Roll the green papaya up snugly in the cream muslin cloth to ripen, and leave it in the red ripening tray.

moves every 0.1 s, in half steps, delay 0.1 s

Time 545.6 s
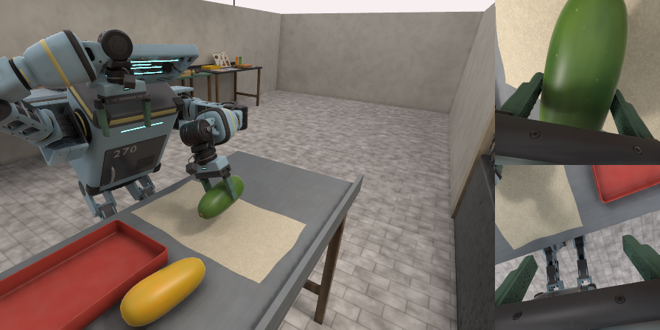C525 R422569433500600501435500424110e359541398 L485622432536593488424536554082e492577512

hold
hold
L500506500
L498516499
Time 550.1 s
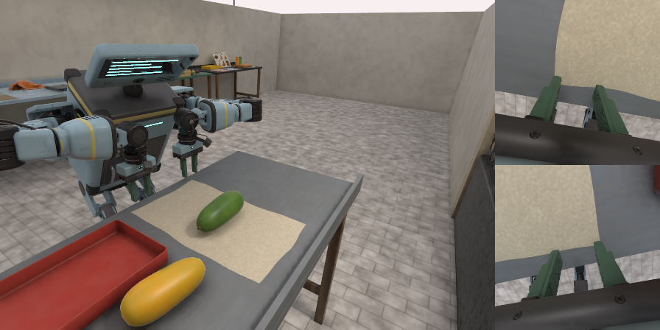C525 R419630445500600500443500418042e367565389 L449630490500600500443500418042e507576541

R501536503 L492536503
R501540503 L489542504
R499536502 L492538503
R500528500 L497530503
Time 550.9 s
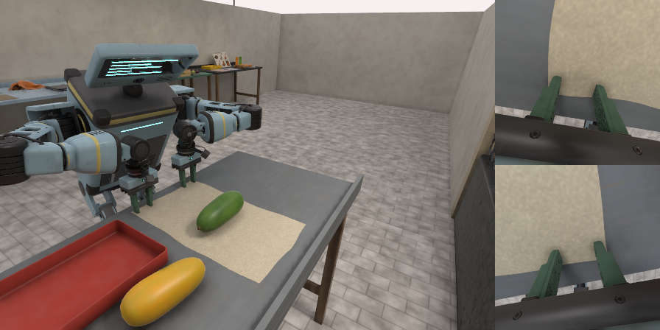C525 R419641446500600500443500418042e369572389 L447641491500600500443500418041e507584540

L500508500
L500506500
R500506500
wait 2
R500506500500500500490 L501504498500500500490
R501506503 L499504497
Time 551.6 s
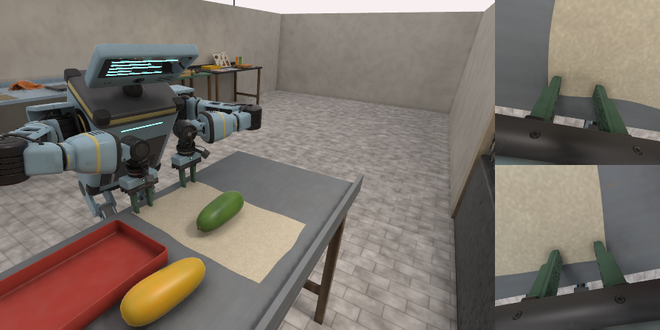C525 R419641446500600500443500418042e369572389 L447641491500600500443500418042e507584540

R503506503500500500490 L498504495500500500490
R503504503500500500490 L498506495502500501490
R503504503500500500490 L497506497502500501490
R503506503500500500490 L497504497501500498490
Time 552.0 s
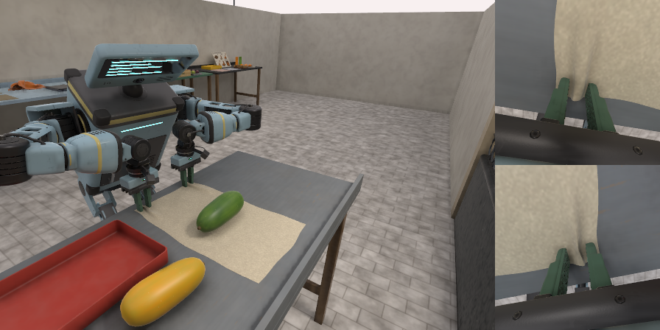C525 R419641447500600500443500418022e370572389 L446641490499600500443500418019e507584539

R502506505502500501490 L497504497501500498491
R502504505502500501493 L499506497500500500494
R503504503500500500494 L499506497500500500495
hold
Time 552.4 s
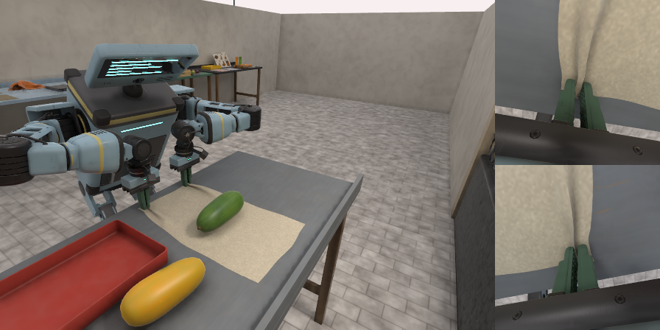C525 R420641448500600500443500418004e371572389 L445641490500600500443500418008e507584537

R500504500500500500495
hold
hold
R501498498 L503498499
R503490497 L503490497
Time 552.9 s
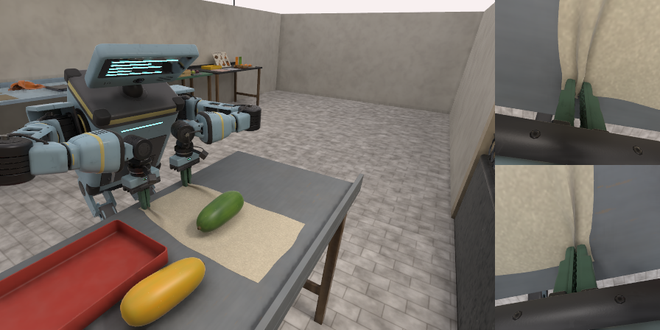C525 R420641448500600500443500418002e371572389 L445641489500600500443500418008e506584537

R509468493 L509468493
R516448489 L516444489
R524430484 L525424482
R533418479 L534414478
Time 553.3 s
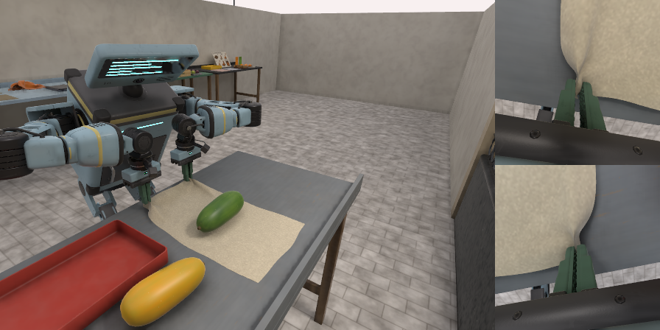C525 R422633446501600500443500418002e370569390 L448633488500600500443500418008e507580538

R537410475499500502500e503452512 L538408473
R541412472e505454513 L541408472
R545416467e509460515 L546412470
R550420465 L553418464
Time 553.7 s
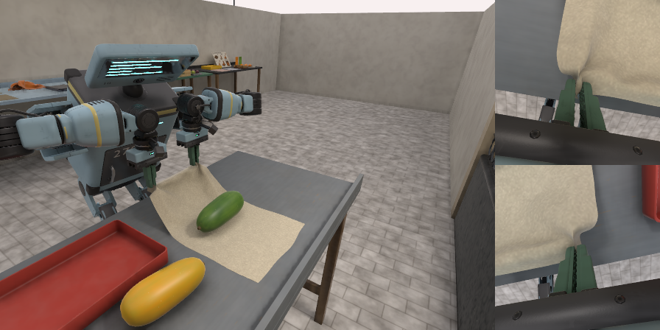C525 R431614440500600500443500418002e371560392 L457613482500600500443500418008e506570540

R558428462 L559424458e490452502
R565436456 L566434454500500500500e487446501
R569448451 L571444452e485456494
R574456449 L575454447500500500500e481456488
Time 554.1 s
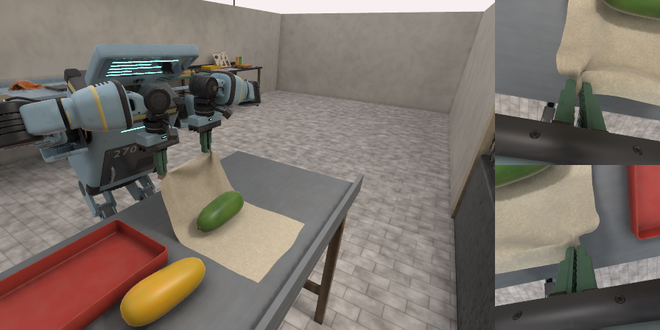C525 R444599431500600500443500418002e375554395 L470597472500600500443500418008e504560540

R578470446 L581468444e481468479
R580480445 L584478442
R583494444 L584494442
R583508444 L584508441
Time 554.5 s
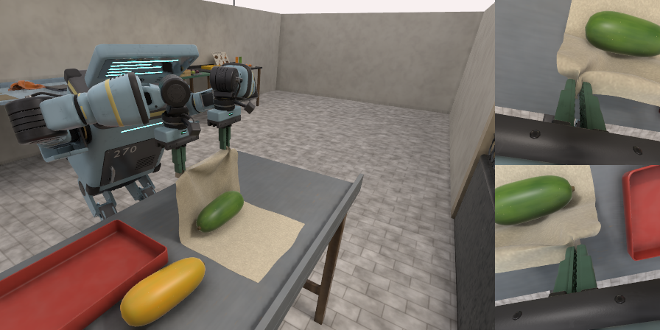C525 R460593420499600500443500418002e386553401 L487591460499600500443500418008e501554535

R581524444 L584526442
R578536446499500497500 L580538445
R568550453 L572552450e478524449
R558558457 L559560458
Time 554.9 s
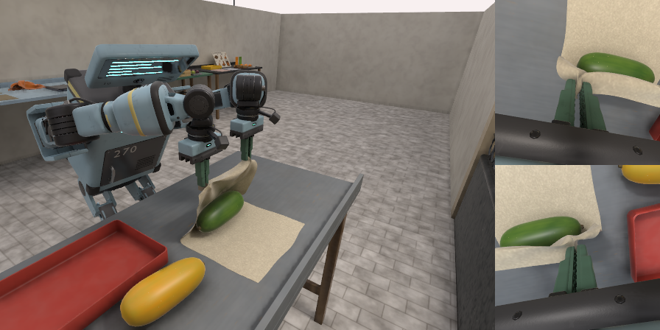C525 R477598408500600501443500418002e400557410 L505596448499600501443500418008e497558524

R544564469498500499500 L541568470
R531566479 L525572482
R518568488 L513574490
R509566493 L507572494
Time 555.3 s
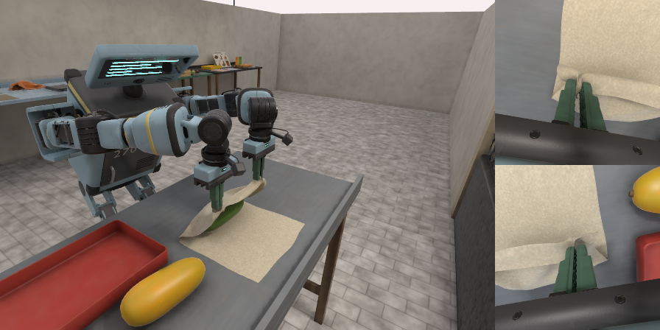C525 R485611402500600500443500418002e410565417 L513610443500600500443500418008e494565517

R503566497 L503572497
R501566498 L500570500
R497564501 L497570501
R494558504 L497566503
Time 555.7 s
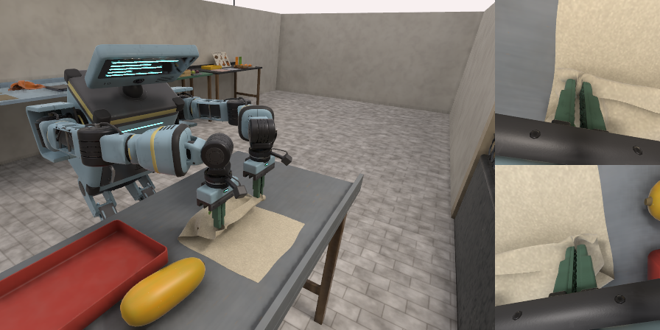C525 R486626402500600500443500418002e410572416 L513626443500600500443500418008e496573518

R491546505 L497550503
R491530505500500500538 L497532503500500500532
R496514505 L499516502
R498504504
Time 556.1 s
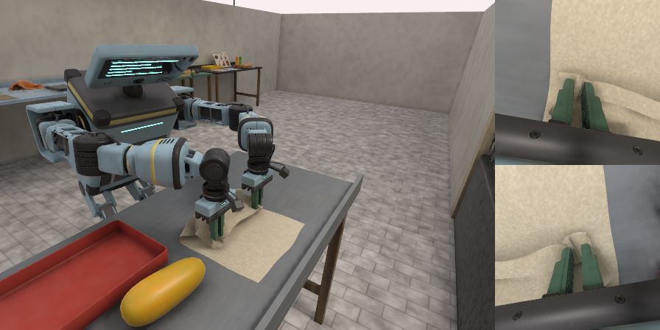C525 R484634403500600500443500418019e408577412 L512635443500600500443500418019e497579519

hold
hold
hold
hold
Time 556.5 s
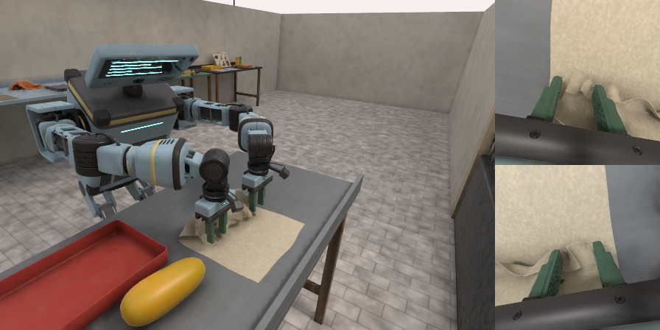C525 R484635403500600500443500418040e408577412 L512636443500600500443500418040e498580519

hold
hold
R501484498 L500484500
R503464497 L502464501
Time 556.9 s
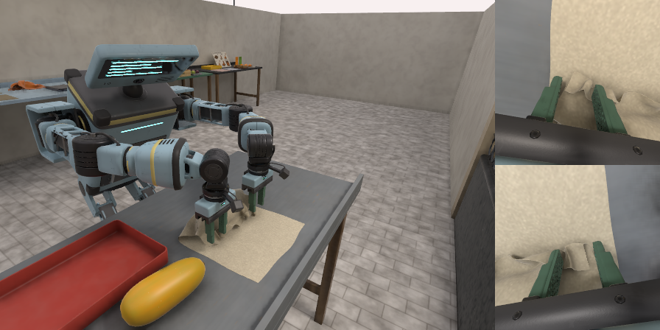C525 R484634403500600500443500418040e408577412 L512635443500600500443500418040e497580519

R503438499501504498500e499462506 L505438504e498462499
R501424503502512496500 L509420515500500500503
R496422505502526490500 L515412541
R493434510502540486500 L519418567500500500520
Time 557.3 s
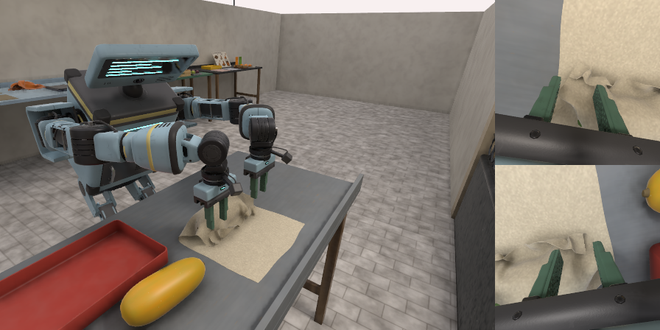C525 R485621403502600500438502422040e408570413 L514621445500600500443500418043e498573520

R493446517503550482500 L522430586
R493460527504554480500 L516446599502500501527e535472596
R495480541504554480500 L512462610
R500492555504554480500 L506474616501500503527
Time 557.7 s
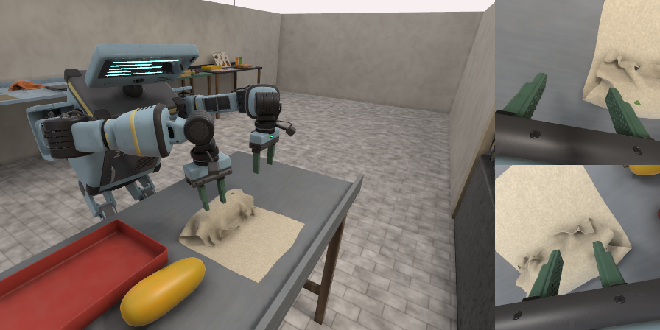C525 R483610407516599499415514450040e399564406 L518607465501600500443500418083e505566537

R502500560504556480500 L507480621
R501502559504556480500 L505482620500500500513
R501504559504556480500 L504482611e504500606
R500504556504556480534 L504484596e498496586
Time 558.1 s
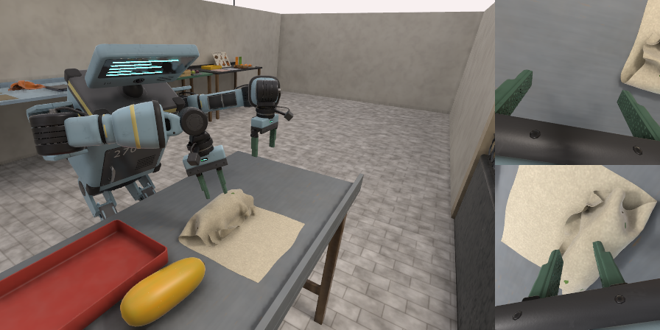C525 R484610420530595492405528488040e394561403 L519602490501600500443500418110e510566562

R498504556505556478500 L503490564
R493508551504556480540 L501496533
R484518541504554480540e504482511 L500500511
R476524531504550480538
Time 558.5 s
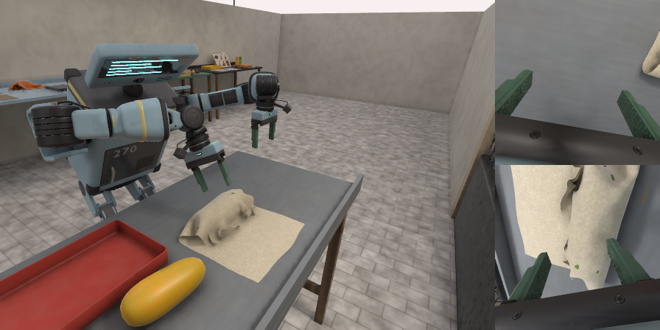C525 R483611432538590480414542527080e394557405 L520600502500600500443500418110e509566576

R474522519505540485500
R480516511504528491500
R489508504502514496500
hold
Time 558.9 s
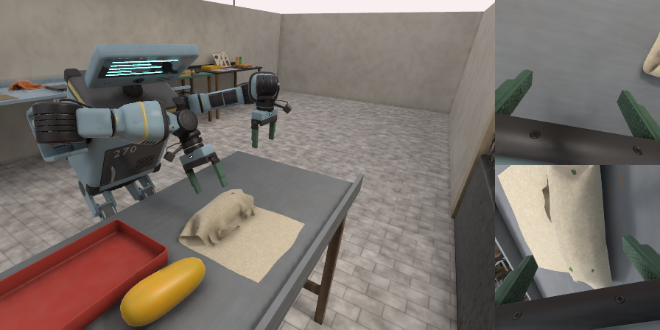C525 R478615436541587472428550549110e394556406 L520600502500600500443500418110e509566576

hold
R506514496
R514530493500500500497
R522548485
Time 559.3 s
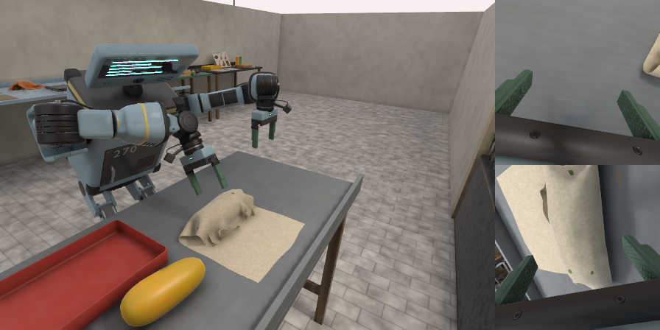C525 R479618435541587472428550549110e395556406 L520600502500600500443500418110e509566576

R528560480500500500490
R528560480
R524550484
R516532489
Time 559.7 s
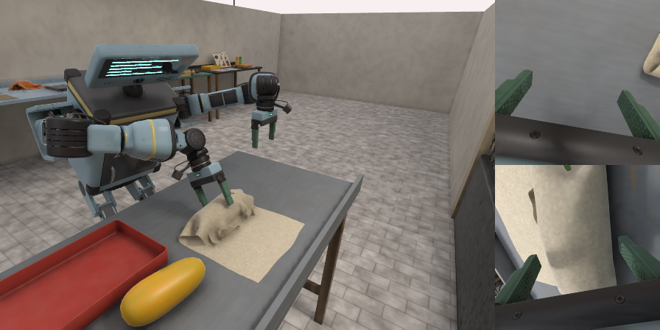C525 R484630431540587472428549549100e399564406 L520600502500600500443500418110e509566576

R509520493
R505510498
hold
hold
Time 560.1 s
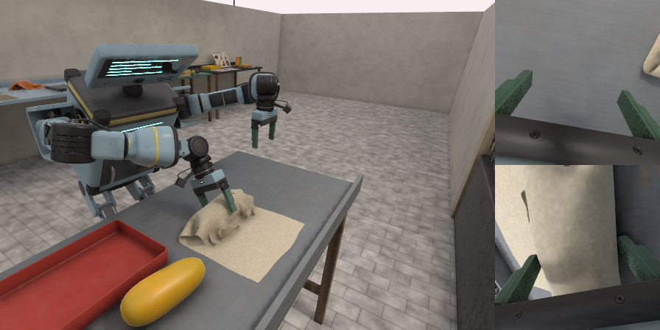C525 R486634430541587472428550549100e400567406 L520600502500600500443500418110e509566576

R498498499500500500470
hold
R500500500
hold
hold
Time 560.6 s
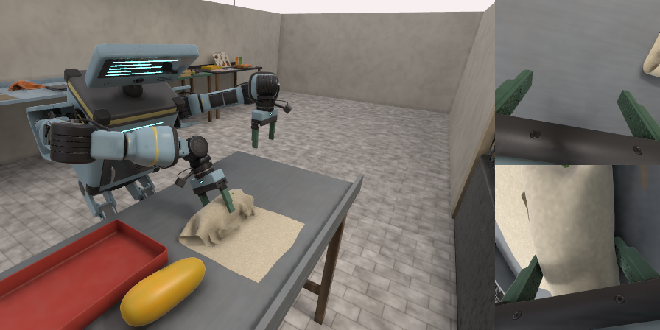C525 R486633430541587472428550549085e400567406 L520600502500600500443500418110e509566576

hold
hold
R499500502502500501500
R496500505504500506500
R485500509513500516500e501494503
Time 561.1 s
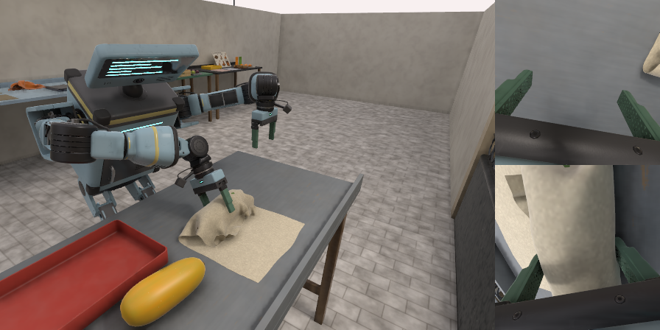C525 R486633430541587472428549549085e400567406 L520600502500600500443500418110e509566576

R475502518519500528500
R463502525528500541500
R453502532536500553500
R447502538542500559500
